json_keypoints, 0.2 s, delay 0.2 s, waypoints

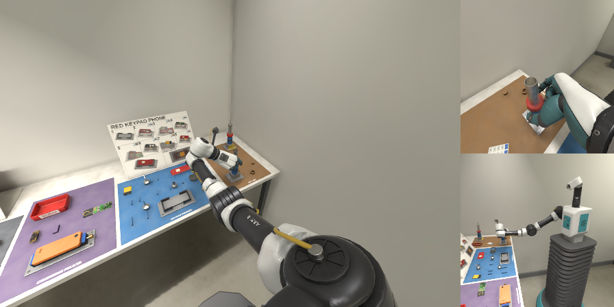R 514 -531 109, 19 -61 -77, -95 -30 0, 33, tips 15 14 124, 16 80 126, 7 44 68, -10 40 60, -22 41 54. Base. Head -43 35. Camera 76 -65 638, 57 -56 -59, -69 -73 3
{"arm": {"points": [491.4, -457.5, 201.6, 539.3, -523.0, 109.3, 489.0, -538.9, 109.6], "thumb": [14.9, 14.1, 124.5], "index": [15.6, 79.9, 125.7], "middle": [6.7, 43.8, 67.7], "ring": [-9.9, 39.9, 60.4], "little": [-22.2, 40.8, 53.9]}, "base": [0.0, 0.0, 0.000], "head": [-0.758, 0.605]}

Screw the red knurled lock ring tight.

{"arm": {"points": [475.1, -465.7, 201.5, 535.8, -519.7, 109.3, 490.1, -545.7, 109.4], "thumb": [15.0, 14.4, 124.4], "index": [15.8, 80.2, 125.8], "middle": [6.7, 43.8, 73.3], "ring": [-9.9, 40.0, 63.6], "little": [-21.5, 39.3, 59.0]}, "base": [-0.1, 0.3, 0.000]}
